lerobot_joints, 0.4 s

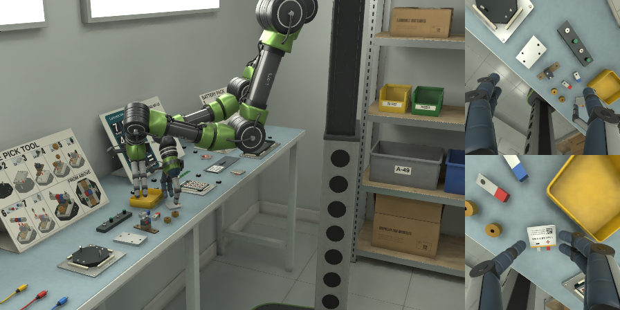R joints -40 31 46 40 -81 81, 457 190 920, 0 0 -100, 66 -75 0, 51, tips 0 -35 145, 12 33 147, -12 33 147. L joints 34 11 98 42 -107 100, 486 413 1049, 0 0 -100, 50 -86 0, 126, tips 0 75 145, 12 -74 146, -12 -74 146. Torso joints 816. Base. Camera -133 1806 1632, 21 -93 -31, -97 -22 0
{"right_j1.pos": -40.3, "right_j2.pos": 31.1, "right_j3.pos": 46.2, "right_j4.pos": 40.5, "right_j5.pos": -80.7, "right_j6.pos": 81.0, "right_grip.pos": 41, "right_thumb_x.pos": 0.0, "right_thumb_y.pos": -35.0, "right_thumb_z.pos": 145.3, "right_index_x.pos": 11.5, "right_index_y.pos": 33.4, "right_index_z.pos": 146.7, "right_middle_x.pos": -11.5, "right_middle_y.pos": 33.4, "right_middle_z.pos": 146.7, "left_j1.pos": 34.4, "left_j2.pos": 11.3, "left_j3.pos": 97.9, "left_j4.pos": 42.2, "left_j5.pos": -107.3, "left_j6.pos": 99.5, "left_grip.pos": 100, "left_thumb_x.pos": 0.0, "left_thumb_y.pos": 75.2, "left_thumb_z.pos": 145.4, "left_index_x.pos": 11.5, "left_index_y.pos": -74.1, "left_index_z.pos": 146.4, "left_middle_x.pos": -11.5, "left_middle_y.pos": -73.9, "left_middle_z.pos": 146.4, "t1.pos": 815.8, "forward.pos": 0.0, "left.pos": 0.0, "turn_left.pos": 0.0}

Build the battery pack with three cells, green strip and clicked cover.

{"right_j1.pos": -40.4, "right_j2.pos": 33.1, "right_j3.pos": 39.5, "right_j4.pos": 41.1, "right_j5.pos": -77.0, "right_j6.pos": 77.8, "right_grip.pos": 41, "right_thumb_x.pos": 0.0, "right_thumb_y.pos": -35.2, "right_thumb_z.pos": 145.3, "right_index_x.pos": 11.5, "right_index_y.pos": 33.4, "right_index_z.pos": 146.7, "right_middle_x.pos": -11.5, "right_middle_y.pos": 33.4, "right_middle_z.pos": 146.7, "left_j1.pos": 34.4, "left_j2.pos": 11.3, "left_j3.pos": 97.9, "left_j4.pos": 42.2, "left_j5.pos": -107.3, "left_j6.pos": 99.5, "left_grip.pos": 100, "left_thumb_x.pos": 0.0, "left_thumb_y.pos": 75.2, "left_thumb_z.pos": 145.4, "left_index_x.pos": 11.5, "left_index_y.pos": -74.0, "left_index_z.pos": 146.5, "left_middle_x.pos": -11.5, "left_middle_y.pos": -74.0, "left_middle_z.pos": 146.3, "t1.pos": 815.9, "forward.pos": 0.2, "left.pos": 0.0, "turn_left.pos": 0.0}
